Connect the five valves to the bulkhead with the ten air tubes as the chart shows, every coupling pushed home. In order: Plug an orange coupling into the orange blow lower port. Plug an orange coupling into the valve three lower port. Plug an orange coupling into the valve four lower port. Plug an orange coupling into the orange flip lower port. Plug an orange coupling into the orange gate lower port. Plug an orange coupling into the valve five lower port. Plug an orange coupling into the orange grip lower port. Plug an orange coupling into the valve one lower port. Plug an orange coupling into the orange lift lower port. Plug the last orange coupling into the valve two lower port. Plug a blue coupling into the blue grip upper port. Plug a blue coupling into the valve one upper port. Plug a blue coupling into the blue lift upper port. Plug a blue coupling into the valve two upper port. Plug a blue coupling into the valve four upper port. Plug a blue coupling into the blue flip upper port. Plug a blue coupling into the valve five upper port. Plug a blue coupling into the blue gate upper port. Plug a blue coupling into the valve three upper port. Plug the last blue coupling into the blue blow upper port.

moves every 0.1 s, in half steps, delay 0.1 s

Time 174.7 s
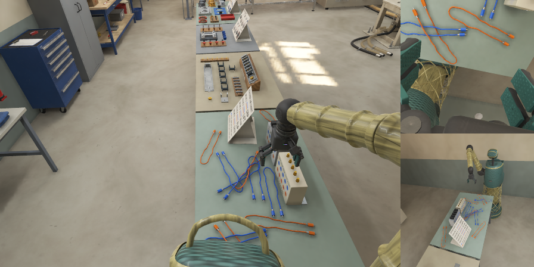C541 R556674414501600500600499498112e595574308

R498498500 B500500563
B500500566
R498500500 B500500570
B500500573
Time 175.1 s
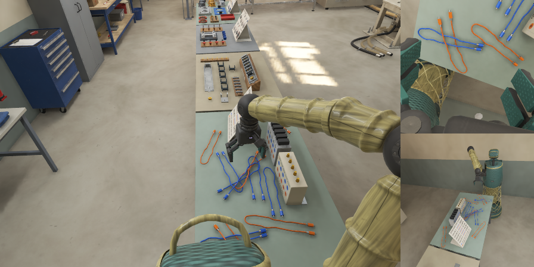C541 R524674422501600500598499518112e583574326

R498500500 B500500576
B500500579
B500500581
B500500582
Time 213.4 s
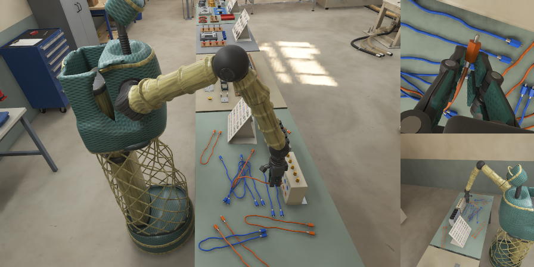C541 R579753445506600500501500400015e519590436

R509572482e530560495
R508552496e522544501
R504530502e514526505
R502514502e508514504
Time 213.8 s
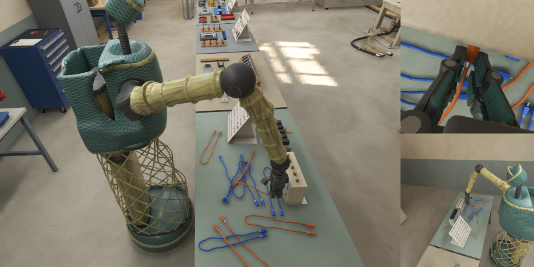C541 R581766443506600500501500400015e524600435

Re502504500
R500500502
hold
hold
hold
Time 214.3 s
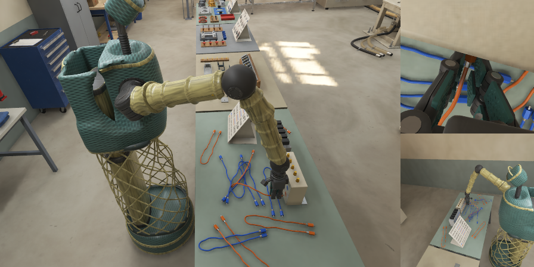C541 R581766443507600500501500400015e525601435

hold
R498498502
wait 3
R502498504
R504500508
R505500510
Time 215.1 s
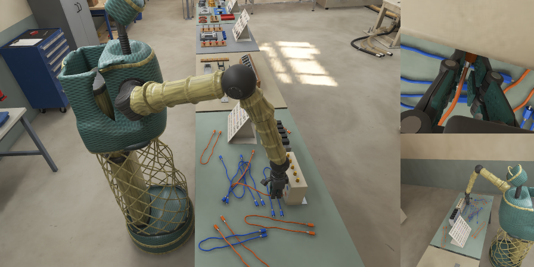C541 R581766443507600500501500400015e525601436

R508500508
R508500506
R508500502
R510498500
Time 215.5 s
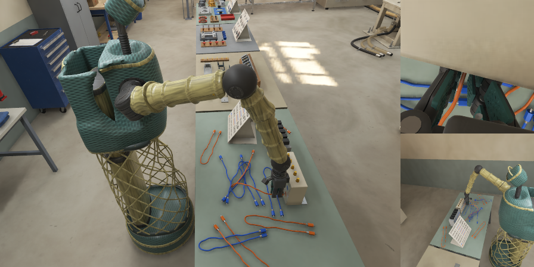C541 R583766445507600500501500400015e526602436

R510498500
R512498501
R514498501
R516498501
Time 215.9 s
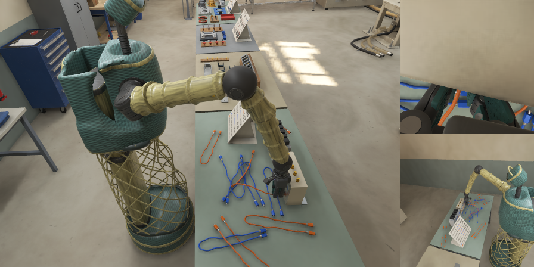C541 R585766445506600500501500400015e526603436

R518498501
hold
hold
R500500500500500498500
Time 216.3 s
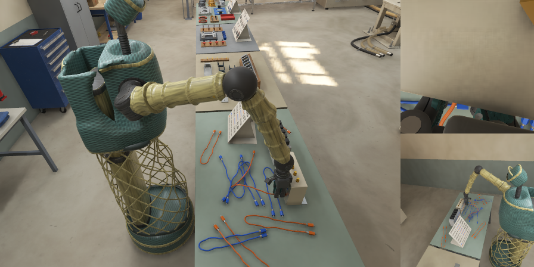C541 R586766445505600500501500400015e526603436

hold
hold
hold
R502500502
hold
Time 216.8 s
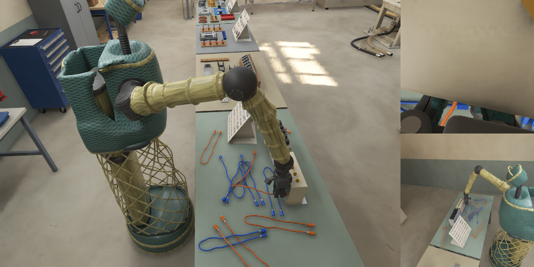C541 R586766445506600500501500400015e526603436

R504498502498500498500
R506498502
R508498502
hold
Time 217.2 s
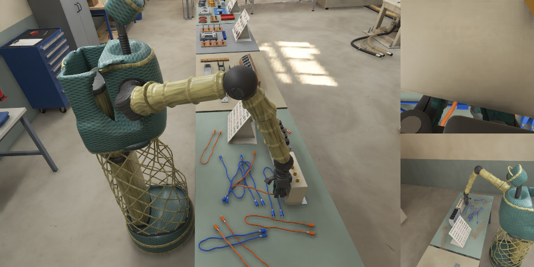C541 R586766445506600499501499400015e526603437

hold
R502498502
R498498502
hold
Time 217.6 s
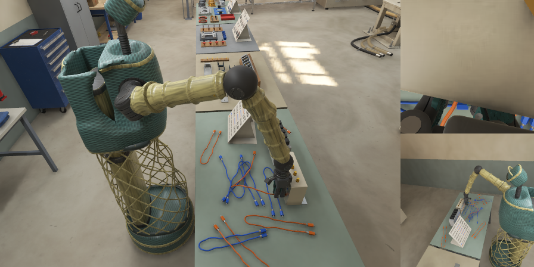C541 R586766445507600499501499400015e526602437

hold
R498498504500500500514
hold
hold
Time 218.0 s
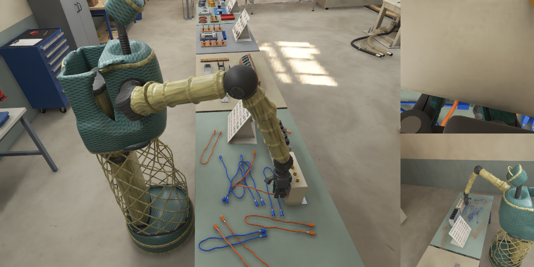C541 R586766445506600499501499400029e527602438

hold
R498494500
R496486500
R492470506500496498500
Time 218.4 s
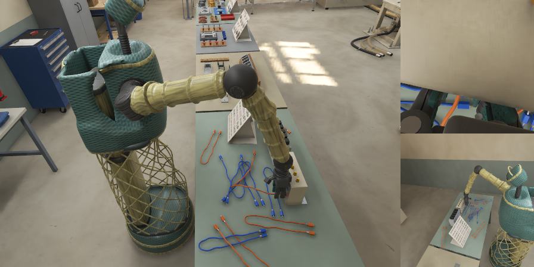C541 R585765445507600499501499400029e526601438

R487452513500492500500
R483430527500484500500
R480414547500472500500
R481408569500460500500
